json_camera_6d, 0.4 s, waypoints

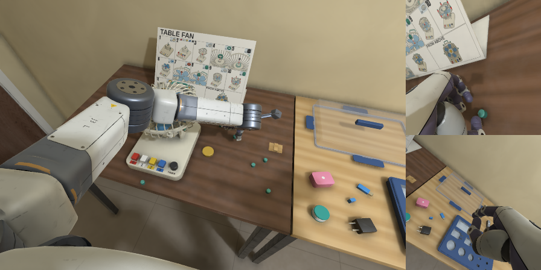R 498 121 167, 0 64 77, 29 -74 61, 0, tips 33 78 94, 29 110 121, 5 41 64, -10 38 59, -22 37 54. L 125 -7 789, 0 64 77, 21 75 -62, 14, tips 17 -27 107, 17 -68 108, 6 -44 74, -10 -40 66, -21 -39 60. Base. Head 17 50. Camera 630, 0 -64 -77
{"right": {"position": [0.498, 0.121, 0.167], "rotation": [-0.957, -0.222, 0.189, 0.291, -0.738, 0.608], "gripper": 0.000, "thumb": [0.033, 0.078, 0.094], "index": [0.029, 0.110, 0.121], "middle": [0.005, 0.041, 0.064], "ring": [-0.010, 0.038, 0.059], "little": [-0.022, 0.037, 0.054]}, "left": {"position": [0.125, -0.007, 0.789], "rotation": [0.977, -0.164, 0.133, 0.211, 0.752, -0.624], "gripper": 0.014, "thumb": [0.017, -0.027, 0.107], "index": [0.017, -0.068, 0.108], "middle": [0.006, -0.044, 0.074], "ring": [-0.010, -0.040, 0.066], "little": [-0.021, -0.039, 0.060]}, "base": [0.000, 0.000, 0.000], "head": [0.293, 0.881]}

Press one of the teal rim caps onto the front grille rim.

{"right": {"position": [0.498, 0.121, 0.167], "rotation": [-0.956, -0.222, 0.190, 0.292, -0.738, 0.609], "gripper": 0.000, "thumb": [0.033, 0.078, 0.094], "index": [0.029, 0.109, 0.122], "middle": [0.005, 0.040, 0.065], "ring": [-0.010, 0.038, 0.059], "little": [-0.022, 0.037, 0.054]}, "left": {"position": [0.126, 0.010, 0.808], "rotation": [0.977, -0.165, 0.133, 0.212, 0.752, -0.624], "gripper": 0.014, "thumb": [0.017, -0.026, 0.107], "index": [0.017, -0.068, 0.107], "middle": [0.006, -0.044, 0.074], "ring": [-0.010, -0.040, 0.065], "little": [-0.021, -0.039, 0.060]}, "base": [0.000, 0.000, 0.000], "head": [0.293, 0.881]}
